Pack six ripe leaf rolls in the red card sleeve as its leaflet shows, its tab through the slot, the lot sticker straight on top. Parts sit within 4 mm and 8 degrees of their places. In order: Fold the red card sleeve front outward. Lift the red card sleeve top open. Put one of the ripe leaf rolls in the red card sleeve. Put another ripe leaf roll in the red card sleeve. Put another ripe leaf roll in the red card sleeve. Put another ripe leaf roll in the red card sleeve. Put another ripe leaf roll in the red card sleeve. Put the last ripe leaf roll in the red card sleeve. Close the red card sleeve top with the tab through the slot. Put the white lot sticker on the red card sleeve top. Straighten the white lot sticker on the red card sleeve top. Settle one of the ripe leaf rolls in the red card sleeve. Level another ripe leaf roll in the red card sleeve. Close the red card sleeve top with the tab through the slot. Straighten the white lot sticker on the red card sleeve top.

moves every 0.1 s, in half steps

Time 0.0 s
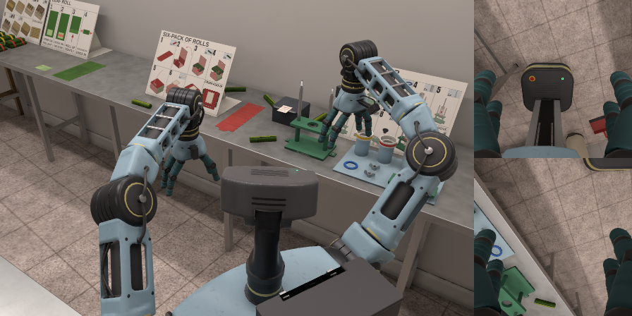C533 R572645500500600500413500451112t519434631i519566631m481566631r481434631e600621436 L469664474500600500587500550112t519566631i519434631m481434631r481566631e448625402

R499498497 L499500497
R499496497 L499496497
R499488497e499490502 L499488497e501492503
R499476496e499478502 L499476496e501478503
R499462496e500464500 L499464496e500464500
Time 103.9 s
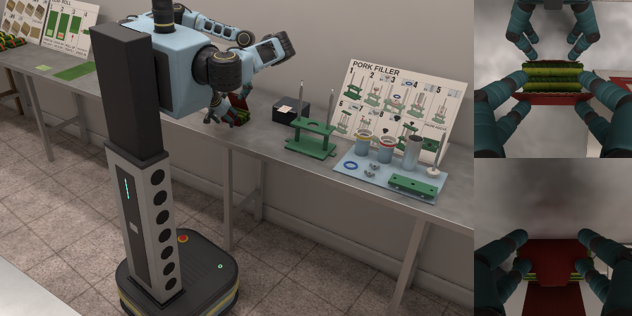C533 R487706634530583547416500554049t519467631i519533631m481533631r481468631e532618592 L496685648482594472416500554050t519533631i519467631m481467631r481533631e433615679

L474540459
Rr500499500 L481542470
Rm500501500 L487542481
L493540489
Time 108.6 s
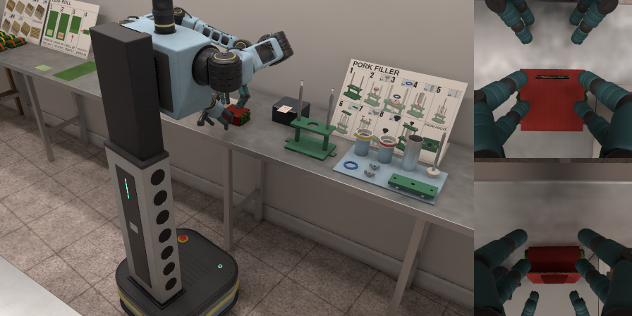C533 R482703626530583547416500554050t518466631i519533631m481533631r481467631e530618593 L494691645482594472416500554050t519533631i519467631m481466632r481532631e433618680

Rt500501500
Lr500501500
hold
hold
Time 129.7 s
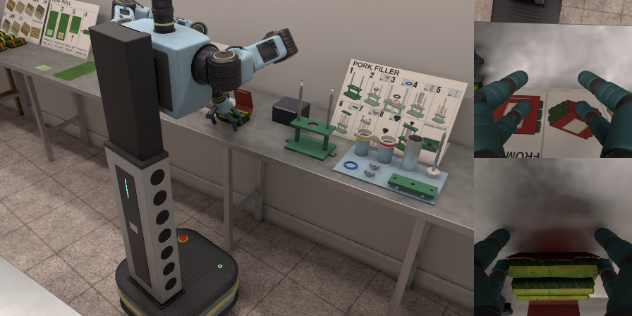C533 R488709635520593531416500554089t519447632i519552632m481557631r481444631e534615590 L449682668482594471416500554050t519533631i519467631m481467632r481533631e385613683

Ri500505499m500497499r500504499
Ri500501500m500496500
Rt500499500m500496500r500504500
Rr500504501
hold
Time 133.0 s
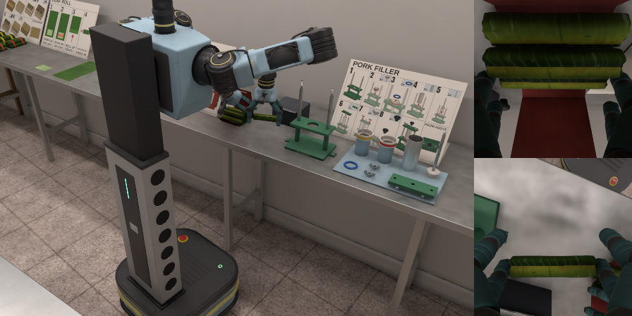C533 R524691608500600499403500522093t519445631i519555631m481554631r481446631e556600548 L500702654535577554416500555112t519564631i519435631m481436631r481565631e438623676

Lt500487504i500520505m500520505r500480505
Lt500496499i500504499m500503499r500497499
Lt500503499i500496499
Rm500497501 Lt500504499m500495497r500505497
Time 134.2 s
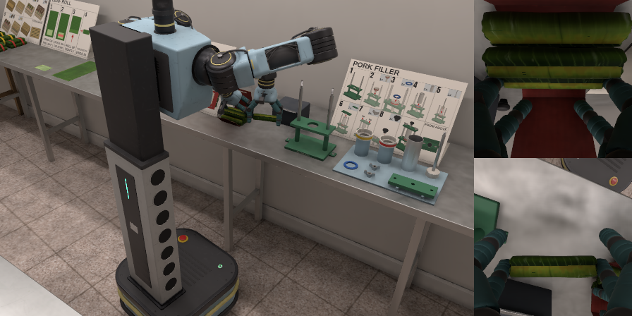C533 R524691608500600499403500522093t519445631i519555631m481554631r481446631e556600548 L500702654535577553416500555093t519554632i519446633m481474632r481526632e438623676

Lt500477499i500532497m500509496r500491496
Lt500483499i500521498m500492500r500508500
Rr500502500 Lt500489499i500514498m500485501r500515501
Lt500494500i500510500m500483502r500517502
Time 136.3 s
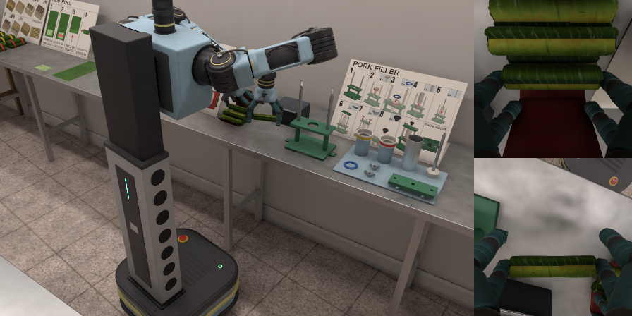C533 R524691608500600499403500522093t519445631i519555631m481554631r481445631e556600548 L502700657519594530416499555090t519552631i519446631m481456631r481544631e433620679

Rr500503501 L506496506477500513500
hold
L498498499
Rr500504500
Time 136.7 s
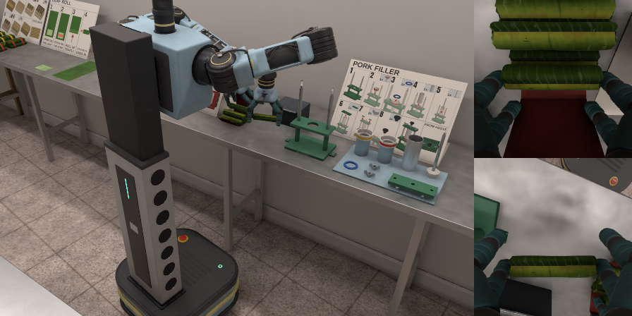C533 R524691608500600499403500522093t519445631i519555631m481555631r481445631e556600548 L502700658515596523416500555090t519552631i519446631m481456631r481544631e432619680

hold
L498500499501500498500
L498508499503500497500
Rm500496501r500503501 L496516499
L496518499503500497500
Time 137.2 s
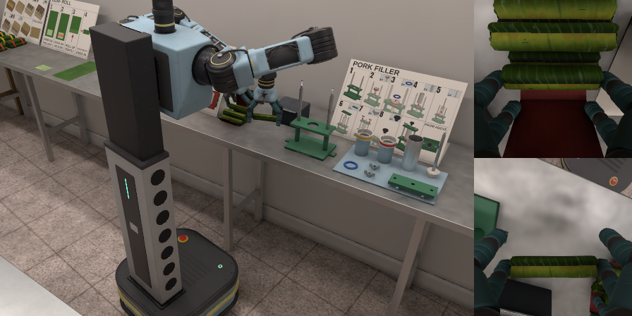C533 R524691608500600499403500522093t519445631i519555631m481555631r481446631e556600548 L502701658516596524416500555090t519552630i519446631m481456631r481544631e432620680

L496514499t500499500i500502500
Rr500503501 Li500501500
L498504499t500501500i500499500m500499500r500501500
Lt500503500i500497500m500496500r500504500
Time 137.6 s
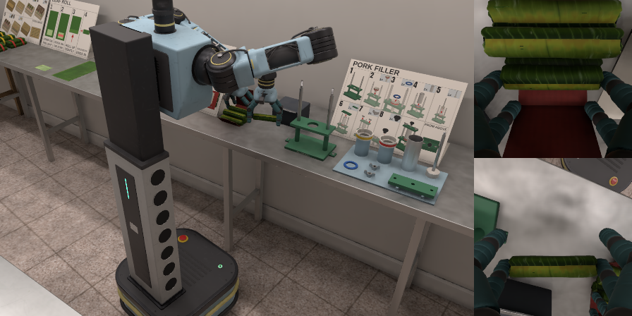C533 R524691608500600499403500522093t519445631i519555631m481555631r481445631e556600548 L502703658517595525416500555092t519553630i519445631m481456631r481544631e432621680

Lt500505500i500495500m500494500r500506500
Lt500512501i500489500m500480500r500521500
Rr500503500 Li500491500m500481500
Lt500507500i500495500
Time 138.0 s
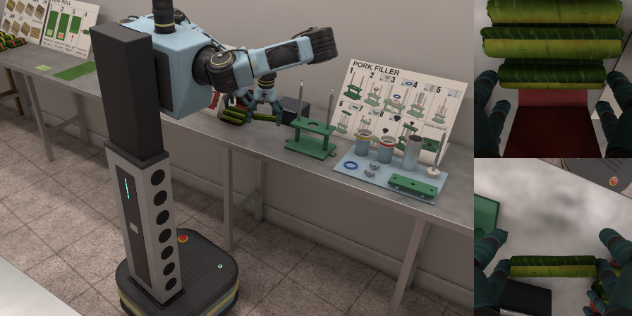C533 R524691608500600499403500522093t519445631i519555631m481555631r481445631e556600548 L502703658517596525416500555112t519564631i519435631m481439632r481561632e432621680

hold
Rm500497500
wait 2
L492478493
L487460483
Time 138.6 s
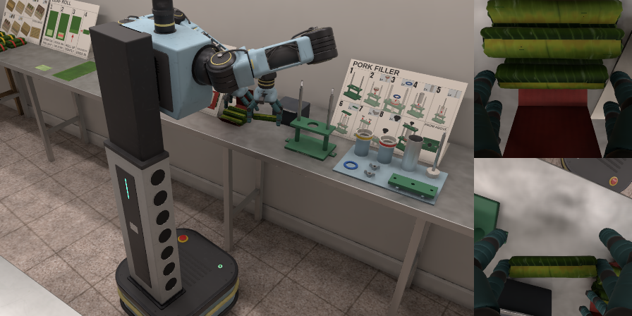C533 R524691608500600499403500522093t519445631i519555631m481554631r481445631e556600548 L502703658517596525416500555112t519566631i519434631m481434631r481566631e432621680

L473454461495500503500
Rr500503501 L461464440489500507500
Rm500497501 L450476422484500511500e500492500
L448484417483500513500e502492501
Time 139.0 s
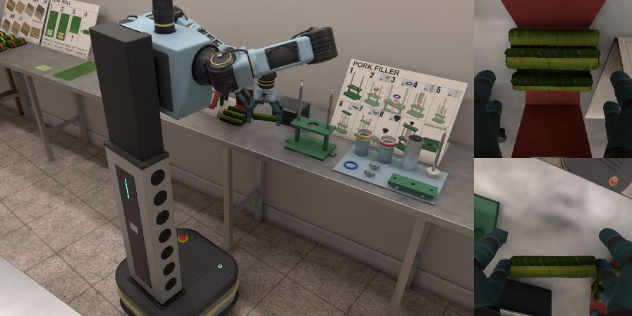C533 R524691608500600499403500522093t519445631i519555631m481554631r481445631e556600548 L497696650514597520416501555112t519566631i519434631m481434631r481566631e430618681

L460492438486500510500
L474496464
hold
hold
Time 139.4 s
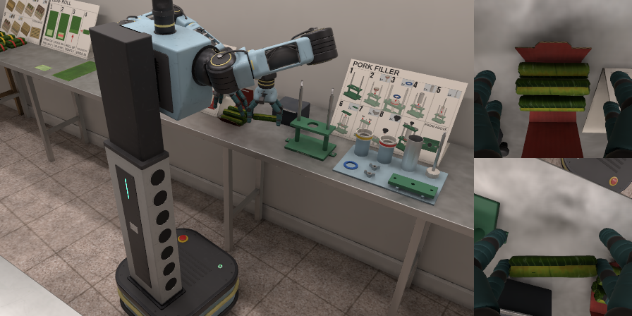C533 R524691608500600499403500522093t519445631i519555631m481555631r481445631e556601548 L492695642510598515416501555112t519566631i519434631m481434631r481566631e431617680

hold
hold
L500518500
L501536503
L503550505
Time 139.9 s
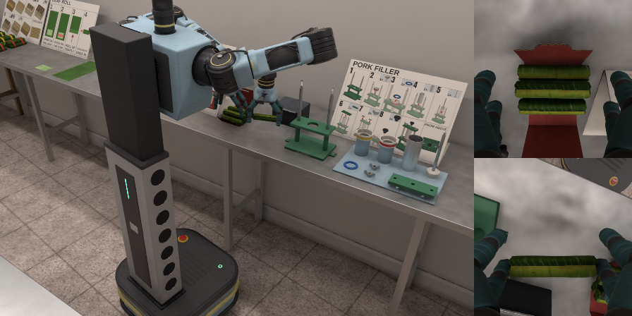C533 R524691608500600499403500522093t519445631i519555631m481555631r481445631e556601548 L492698642510598515416500555112t519566631i519434631m481434631r481566631e431619680

L503552505
L503538503
Rr500503500 L499524502
L498510499500500500500
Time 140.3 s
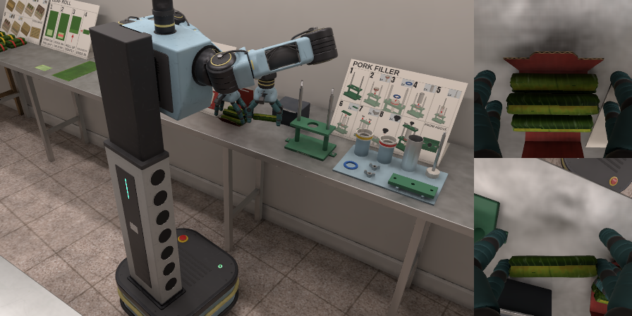C533 R524691608500600499403500522093t519445631i519555631m481555631r481445631e556601548 L493705643510598514416500555112t519566631i519434631m481434631r481566631e432622680

hold
hold
Lt500494500i500507500m500506500r500494500
Lt500492502i500507502m500507502r500493502
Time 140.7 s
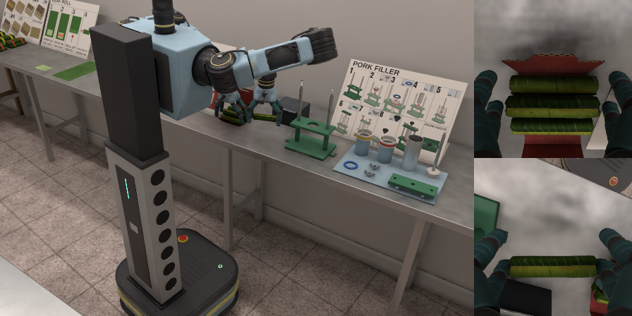C533 R524691608500600499403500522093t519445631i519555631m481555631r481445631e556601548 L493705643509599514416500554109t519562631i519437631m481437632r481563631e432623680

Lt500487504i500520505m500520505r500480505
Lt500496499i500504499m500503499r500497499
Rr500503501 Lt500500498i500500498m500496498r500504498
Lt500502497i500496497
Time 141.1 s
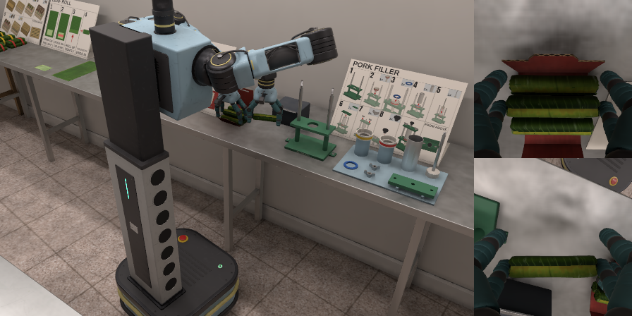C533 R524691608500600499403500522093t519445631i519555631m481555631r481445631e556601548 L493705643509599514416500554096t519557631i519444632m481439631r481561631e432623680

Lt500497500i500504500m500506501r500493501
Lt500483502i500525502m500528503r500472503
Lt500499500i500501500m500504500r500496500
Lt500496500i500506500m500510502r500490502
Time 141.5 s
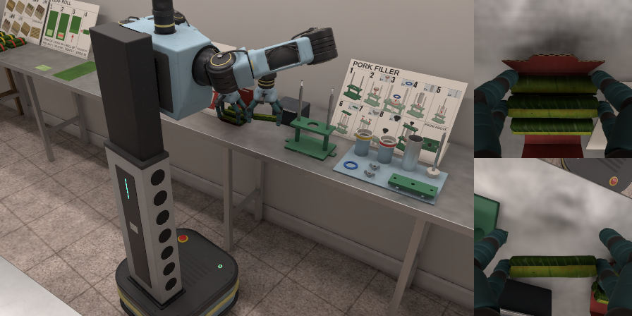C533 R524691608500600499403500522093t519445631i519555631m481555631r481445631e556601548 L493705643509599514416500554079t519549632i519454633m481442632r481558632e432623679

Lt500508499i500489498m500503499r500497499
Lt500505499m500504499r500496499
Lm500504499r500496499
Lm500505499
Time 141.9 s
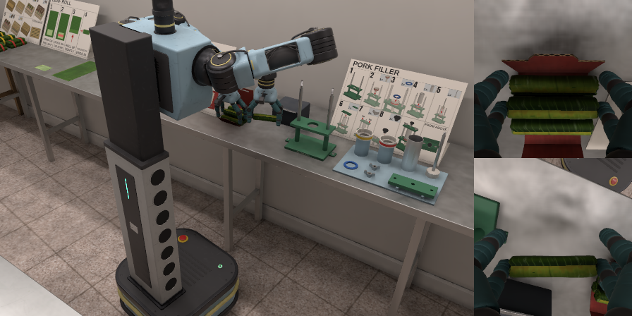C533 R524691608500600499403500522093t519445631i519555631m481555631r481445631e556601548 L493705643509599514416500554092t519555631i519446631m481443630r481557630e432623679

Lm500505500r500495500
Lm500505501
Lm500505501r500495501
L499492502492500506500m500506501r500495501
L502478507478500514500m500506502r500494502
L506466513465500522500
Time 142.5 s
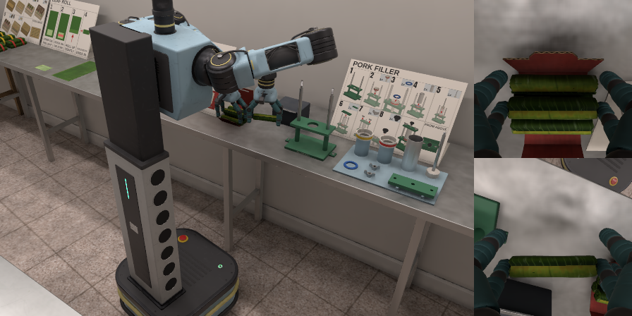C533 R524691608500600499403500522093t519445631i519555631m481555631r481445631e556601548 L493704643507599511416500554093t519555631i519446631m481444630r481556630e432623680

L508464513457500528500m500506502
L510466514452500530500
L510468514449500531500r500494501
L507474511458500526500m500506501
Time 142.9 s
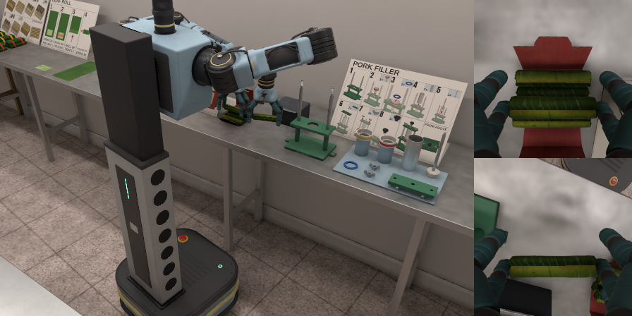C533 R524691608500600499403500522093t519445631i519555631m481555631r481445631e556601548 L494699645490598485416500554093t519555631i519446631m481445631r481555631e431624680

L504482506
L499492502
hold
Rr500503500 Lr500494502
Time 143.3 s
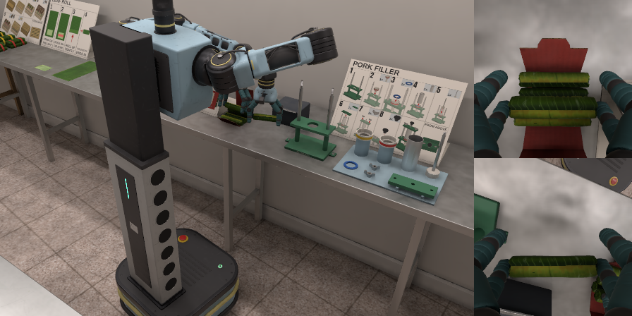C533 R524691608500600499403500522093t519445631i519555631m481555631r481445631e556601548 L494697645483595474416500554093t519555631i519446631m481445631r481555631e432625679

L498500499500500500500
hold
Rm500497500
L498498499
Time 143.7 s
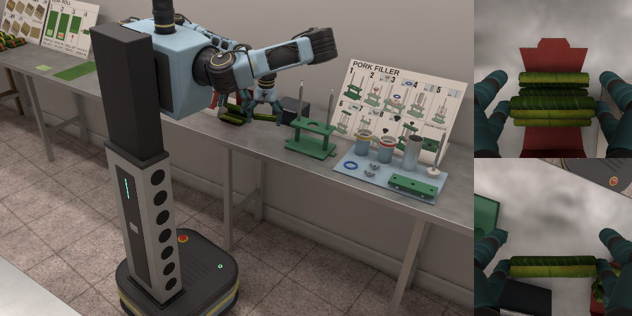C533 R524691608500600499403500522093t519445631i519555631m481554631r481445631e556601548 L494697645483595474416500554093t519555631i519446631m481445631r481554632e432625679

L498500499r500495500
Rr500503501 L496508499503500497500
L495520496506500496500e503500499
L495528496508500494500
Rm500497501 L495530496509500492500
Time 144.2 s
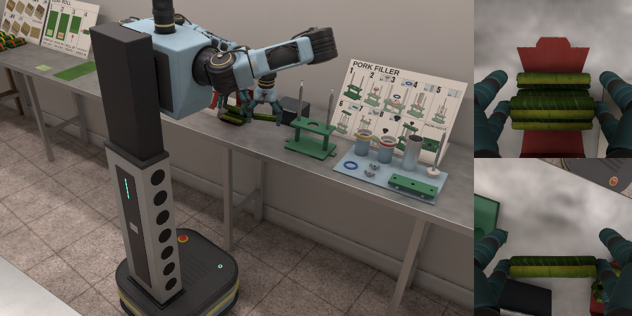C533 R524691608500600499403500522093t519445631i519555631m481554631r481445631e556600548 L494699645485596476416500554093t519555631i519446631m481446631r481553631e432625679

L496526499508500494500r500496500
L497518501t500506500i500494500m500499502r500503501
L499510502t500511500i500488500m500491502r500511501
Lm500489501r500512501
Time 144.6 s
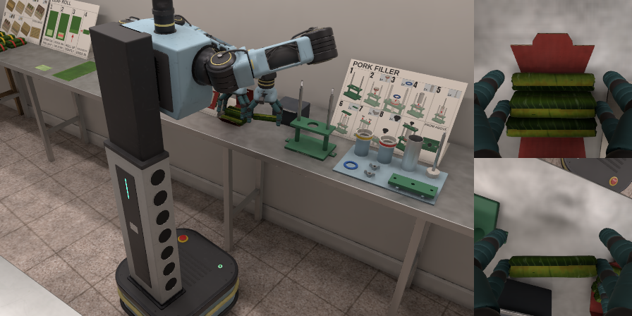C533 R524691608500600499403500522093t519445631i519555631m481555631r481445631e556600548 L494703645487597480416500555105t519561631i519440631m481443633r481557632e432626679

Lm500491499r500509499
hold
Lr500501499
Lm500499499
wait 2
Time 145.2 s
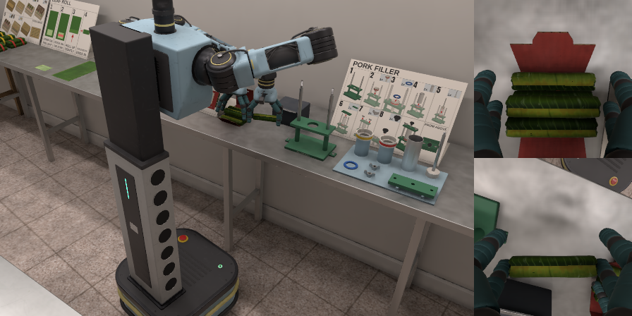C533 R524691608500600499403500522093t519445631i519555631m481555631r481445631e556600548 L494703645487597480416500554112t519566631i519434631m481434631r481566631e432626679

L498474499
R494500504500502500500 L494448500t500494500i500506500m500506500r500494500
R469502534489510502500 L477428499499500502500t500488500i500512500m500512500r500488500
R440506566477520507500 L450426498497500501500t500488500m500512500r500488500
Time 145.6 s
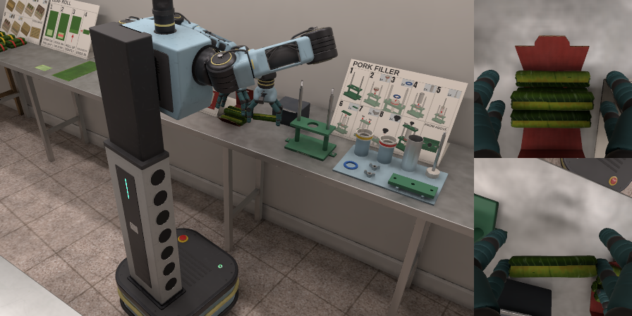C533 R524691609499600498403500524093t519445631i519555631m481555631r481445631e556601550 L493697645487597480416500554104t519560631i519439632m481439632r481560631e430624680

R415508594465526511500 L415438496495500503500t500489500i500510500m500511500r500489500e430466527
R403510606461530514500e434542657 L383450496494500504500t500488500i500510500m500511500r500489500
R398510609461530516500e420554648 L365460494494500504500t500488500i500511500m500511500r500489500
R398508607463530517500e408562636 L357462492494500506500t500489500i500510500m500511500r500489500
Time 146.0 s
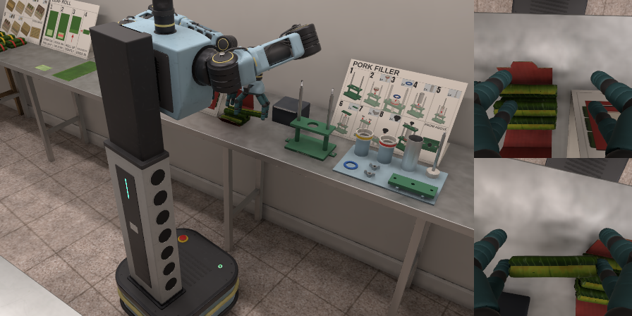C533 R510692625491597478408500539093t519445631i519555631m481555631r481445631e547606575 L478688645487597478416501554076t519544631i519452632m481453632r481547631e416618685

R399510605465530518500e395572623 L356464489492500506500t500489500i500510500m500510500r500489500
R405510599468530519500e388576606 L362466489t500495500i500510500m500511500r500489500
R429506571478522514500e413556570 L401474492494500506500t500496500i500509500m500504500r500496500
R462504538489512509500e447534537 L445486494t500498500i500504500m500504500r500496500
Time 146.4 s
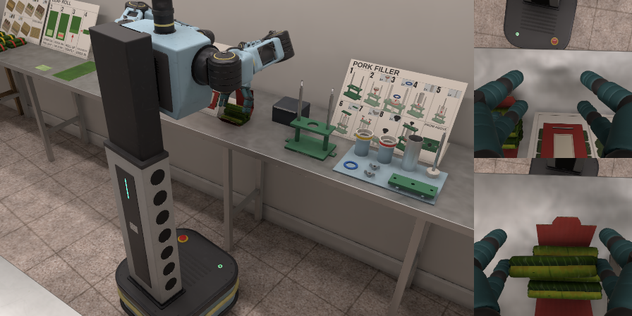C533 R494694641477589462415501553093t519445631i519555631m481555631r481445631e530618593 L456683644485596475416501554056t519535631i519463632m481464632r481535632e395616685

R488500511 L481494494i500501499m500502499
Lt500494499i500507499m500510499r500490499
Lt500499500i500501500m500501500r500499500
Li500501500m500499500
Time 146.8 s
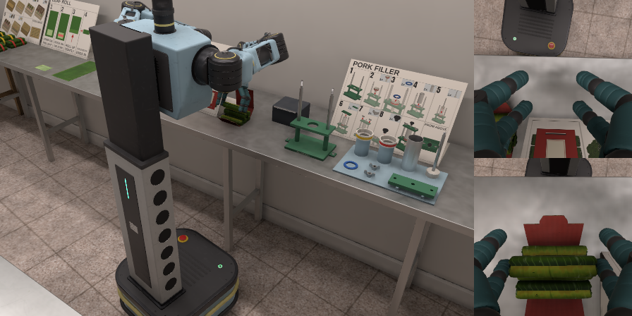C533 R493694642475588460416500554093t519445631i519555631m481555631r481445631e527619595 L454682644483595474416500554047t519531631i519468631m481470631r481530631e393616685

Lm500497500r500503500
R496506492 Lm500499500
R491520484m500498501
R490534480
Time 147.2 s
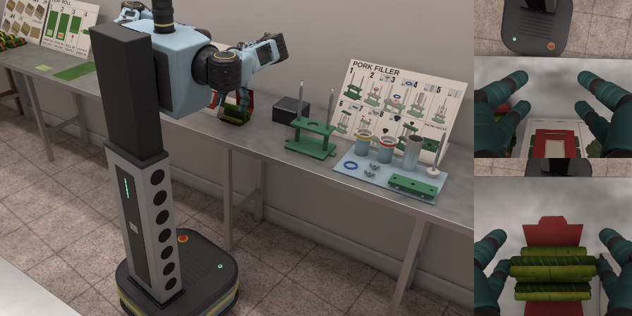C533 R492695642475588461416500554093t519445631i519555631m481555631r481445631e528619595 L454682644483595473416500554049t519533631i519467631m481467631r481533631e393616685

R492542485502500501500
R496538492m500497500r500504500
R499528497
R500516500r500503500
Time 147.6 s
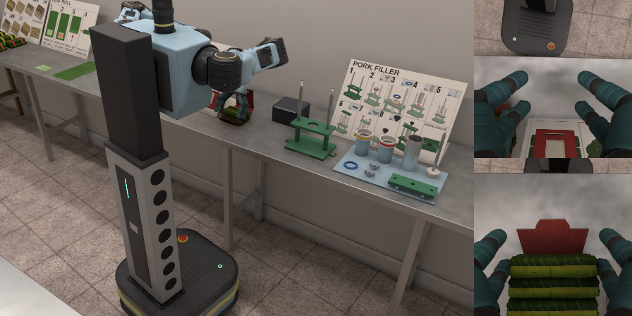C533 R491701640475588461416500554093t519445631i519555631m481555631r481446631e527623594 L454682644483595473416500554049t519533631i519467631m481467631r481533631e393616685

R500508500
R501504498t500489500i500511500m500509501r500490501
R501502498m500511501r500488501
Rm500511500r500489500
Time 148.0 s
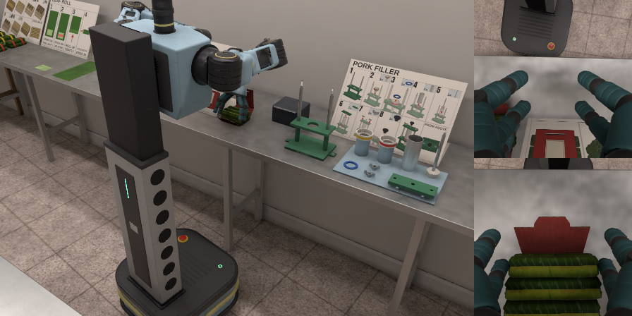C533 R491703641475589461416500554110t519436631i519563631m481562632r481439632e527624595 L454682644483595473416500554049t519533631i519467631m481467631r481533631e393616685

Rm500505499r500495499
Rm500501499
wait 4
R501498496
hold
hold
hold
